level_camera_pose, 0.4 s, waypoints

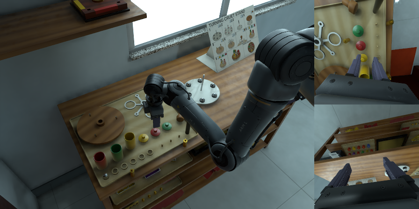R 631 779 767, -23 91 35, -84 0 -54, 94. L -9 786 637, 1 100 1, 24 1 -97, 35. Base. Camera 923, 0 73 68, 100 0 0
R658695442477591535416500446094 L498697409501600501524501403035 B500500500

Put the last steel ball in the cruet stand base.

L475697388500600500562500422035
